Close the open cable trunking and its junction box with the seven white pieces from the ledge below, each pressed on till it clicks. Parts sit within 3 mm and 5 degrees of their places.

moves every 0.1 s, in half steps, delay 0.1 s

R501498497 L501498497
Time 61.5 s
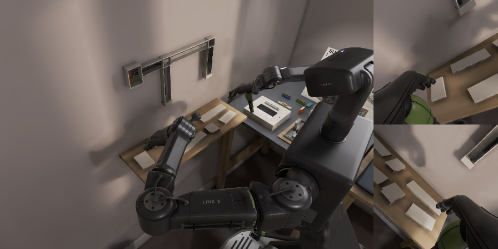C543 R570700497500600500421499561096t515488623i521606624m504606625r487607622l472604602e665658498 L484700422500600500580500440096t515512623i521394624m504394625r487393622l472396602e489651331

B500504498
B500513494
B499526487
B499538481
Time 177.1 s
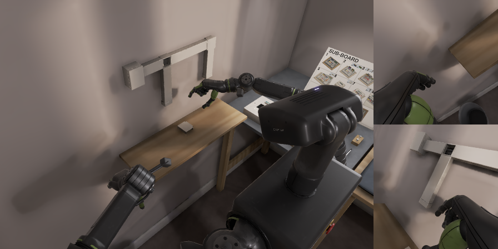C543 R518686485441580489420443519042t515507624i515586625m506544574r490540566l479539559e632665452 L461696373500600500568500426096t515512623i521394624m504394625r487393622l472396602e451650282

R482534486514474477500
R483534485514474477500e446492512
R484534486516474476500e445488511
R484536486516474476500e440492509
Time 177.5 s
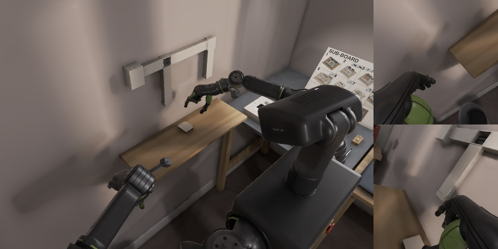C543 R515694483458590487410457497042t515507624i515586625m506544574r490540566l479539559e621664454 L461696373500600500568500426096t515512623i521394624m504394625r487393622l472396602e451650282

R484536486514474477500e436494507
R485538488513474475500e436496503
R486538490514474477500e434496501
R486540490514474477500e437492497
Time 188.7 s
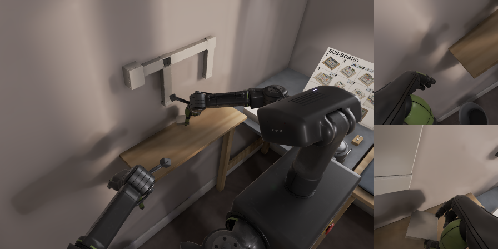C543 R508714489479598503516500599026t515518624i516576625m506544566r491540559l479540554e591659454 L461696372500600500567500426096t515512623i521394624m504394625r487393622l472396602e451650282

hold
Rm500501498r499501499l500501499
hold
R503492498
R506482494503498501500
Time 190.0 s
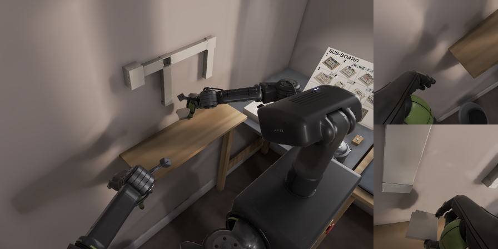C543 R509701486474596513488483598027t515518624i516576625m506545563r490542556l478541551e602653457 L461696372500600500568500426096t515512623i521394624m504394625r487393622l472396602e451650282

R504474488520468502500
R504474488522468501500e532488501
R503474489522470501500
R503474489521470499500
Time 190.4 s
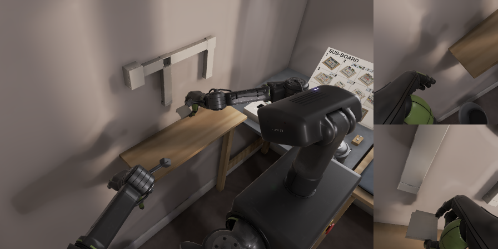C543 R509696484470593522466468588027t515518624i516576625m506545563r490542556l478541551e609652457 L461696373500600500568500426096t515512623i521394624m504394625r487393622l472396602e451650282

R503476489522470498500t503521496r500501499
R501476487522472498500
R501474487522472498500
R501474487523472495500
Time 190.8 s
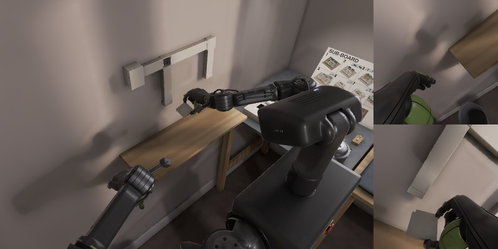C543 R509690482466589530447456573027t516518624i516576625m506545563r490543556l478541551e615650456 L461696373500600500568500426096t515512623i521394624m504394625r487393622l472396602e451650282

R503474489523472495500
R500474488523472495500
R500476488525472494500e520484497
R500476488525472494500
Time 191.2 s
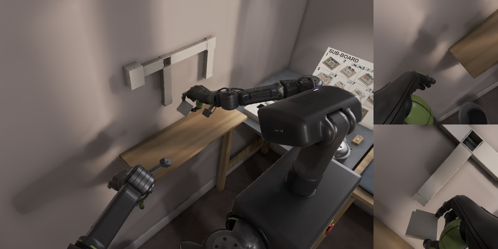C543 R509685480463585538432447551027t516519625i516576625m506545563r490543556l478542551e620649456 L461696373500600500568500426096t515512623i521394624m504394625r487393622l472396602e451650282

R500476488524474492500
R500474488525474491500t500521496
R500474488525474491500
R500476488525474491500
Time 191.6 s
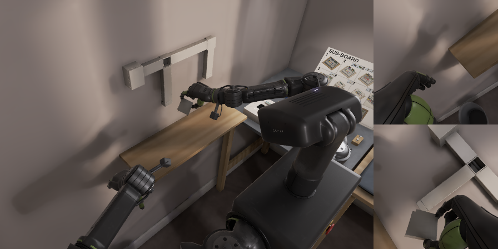C543 R508680478460579546421445526027t516519625i516576625m506545563r490543556l478542551e623645455 L461696373500600500568500426096t515512623i521394624m504394625r487393622l472396602e451650282

R500476488527476490500
R500476488526476489500
R500474488526476489500
R498474489526478489500
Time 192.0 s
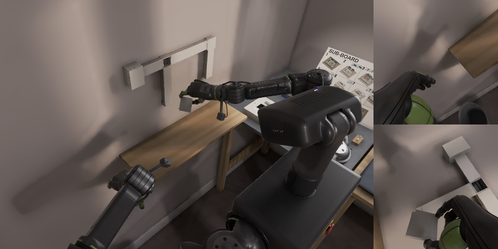C543 R508675476457573553414449500027t515519625i516576625m506545563r490543556l478542551e625641454 L461696373500600500568500426096t515512623i521394624m504394625r487393622l472396602e451650282

R497476488526478489500e496458493
R497476488527478486500e495450492
R498476489527480486500e494450490
R498476489527480486500
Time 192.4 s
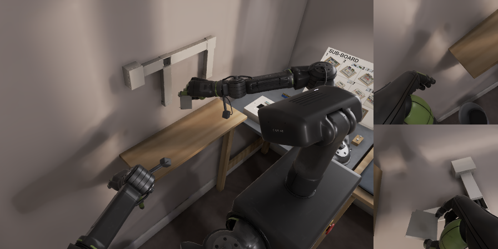C543 R507669474455566559411461476027t515519625i516576625m506545563r490543556l478542551e625633453 L461696373500600500568500426096t515512623i521394624m504394625r487393622l472396602e451650282

R498476489528480485500
R498476489528482485500
R498476489527482483500
R495476489527482483500
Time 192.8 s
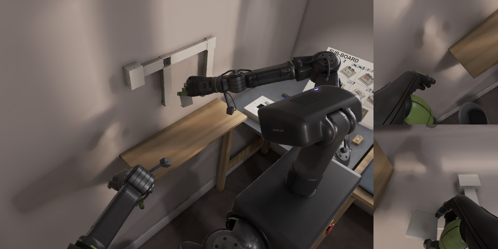C543 R506664472453559566413478457027t515519625i516576625m506545563r490543556l478542551e622621450 L461696373500600500567500426096t515512623i521394624m504394625r487393622l472396602e451650282

R495476489529484482500
R496478490529484482500
R497476492529484482500e470438460
R497476492526486481500e475456468
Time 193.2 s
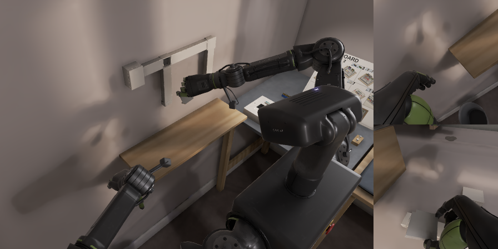C543 R504659470451551571418500443027t515519625i516576625m506545563r490543556l478542551e617606442 L461696373500600500568500426096t515512623i521394624m504394625r487393622l472396602e451650282

R495476492526488481500e480468475
R495476492529488482500e480474479
R495476492531486481500e484482486
R494476490529486479500e490498499
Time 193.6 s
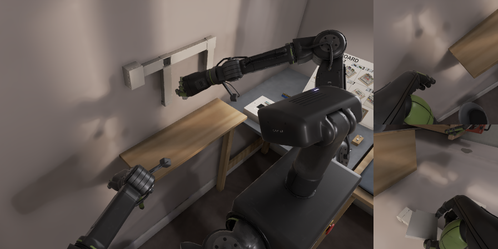C543 R503654469451543576425524438027t515519625i516576625m506545563r490543556l478542551e612598436 L461696372500600500568500426096t515512623i521394624m504394625r487393622l472396602e451650282

R492478491529488479500e491510508
R493480493529490479500e490516514
R492476495529490479500e487514513
R492476495529490479500e480512510
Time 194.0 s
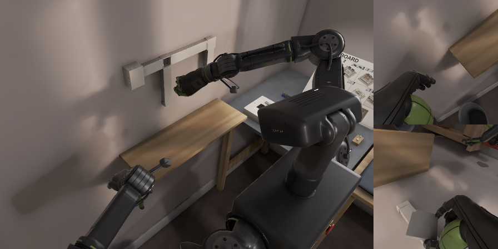C543 R501649467450533580436549440027t515519625i516576625m506545563r490543556l478542551e610599437 L461696372500600500568500426096t515512623i521394624m504394625r487393622l472396602e451650282

R491476494529492479500e476510508
R490478495529494479500e472510508
R489478497528494478500e468504501
R490478499528494478500
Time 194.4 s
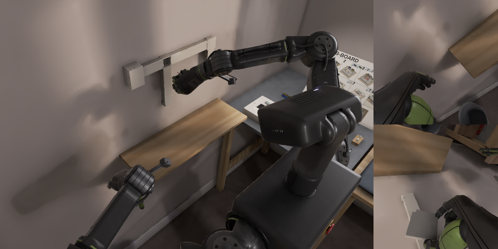C543 R498644467450524583450570450027t515519625i516576625m506545563r490543556l478541551e606601439 L461696372500600500568500426096t515512623i521394624m504394625r487393622l472396602e451650282

R488478500530496476500
R487478501531496478500
R483480503528496478500
R482480509527498479500
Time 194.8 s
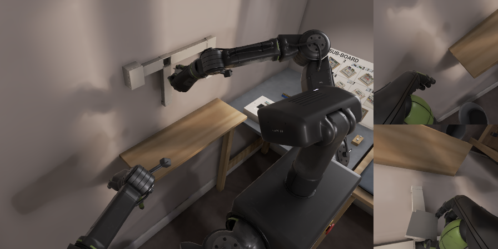C543 R495640467450515586465587465027t515519625i516576625m506545563r490543556l478542551e598598436 L461696372500600500568500426096t515512623i521394624m504394625r487393622l472396602e451650282

R480484513524500482500
R476486518518500487500e459508495
R478488518509500492500e468516506
R485492517505500497500
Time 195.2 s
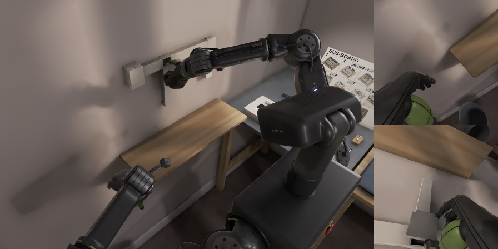C543 R490636470451507587479596481027t515519625i516576625m506545563r490543556l478542551e589597432 L461696372500600500568500426096t515512623i521394624m504394625r487393622l472396602e451650282

R492494510
hold
hold
hold
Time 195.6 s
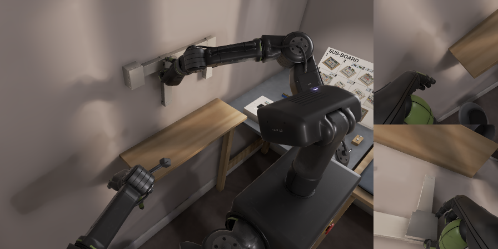C543 R487635472452506587481597483027t515519625i516576625m506545563r490543556l478542551e586598433 L461696373500600500567500426096t515512623i521394624m504394625r487393622l472396602e451650282

R503498501
R504498502501498502500
R504500502506494506500
R507500503510490508500
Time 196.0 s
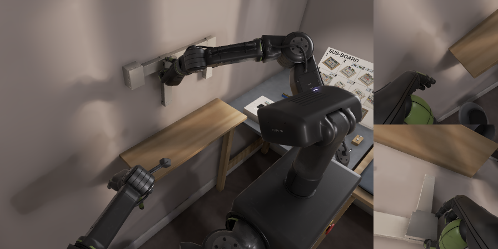C543 R487635472451505587480597483027t515519625i516576625m506545563r490543556l478542551e586598433 L461696372500600500568500426096t515512623i521394624m504394625r487393622l472396602e451650282

R508500502511488510500
R508500502509488511500
R505502504508490509500
R500500504506492506500e508518516
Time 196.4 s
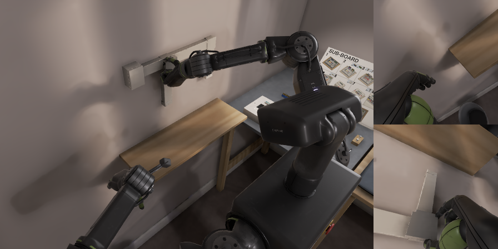C543 R487635472444495583475596488027t515519625i516576625m506545563r490543556l478542551e591599435 L461696372500600500567500426096t515512623i521394624m504394625r487393622l472396602e451650282

R498500504
R498498504e495514510
R498494501e494508506
R500494500
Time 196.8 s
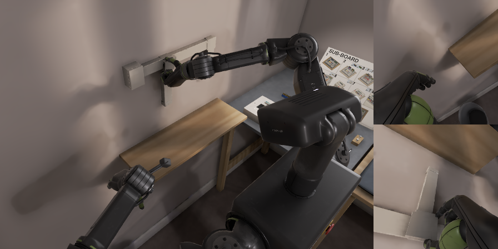C543 R486635473441492581473596490027t515519625i516576625m506545563r490543556l478542551e592602438 L461696372500600500568500426096t515512623i521394624m504394625r487393622l472396602e451650282

R501494497500502500500t502520495
R497494499498504497500
R493494504493508493500
R490494506490512492500
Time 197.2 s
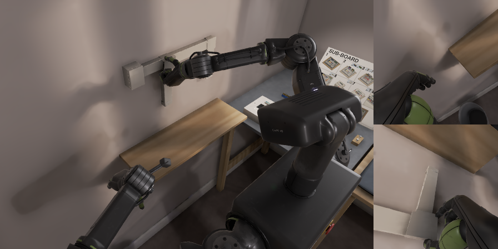C543 R486634474443493582474596490027t516519624i516576625m506545563r490543556l478542551e591602437 L461696372500600500567500426096t515512623i521394624m504394625r487393622l472396602e451650282

R489494509489512490500
R491494508490510492500
R495496508
R499498506
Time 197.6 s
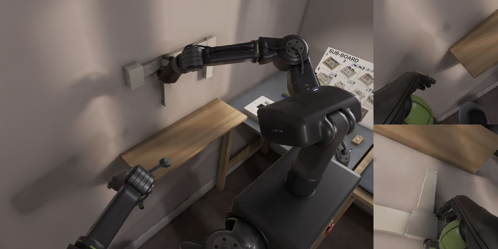C543 R483634476449503586479597484027t516519624i516576625m506545563r490543556l478541551e584602435 L461696372500600500568500426096t515512623i521394624m504394625r487393622l472396602e451650282

hold
hold
hold
Rt500511498i500489498
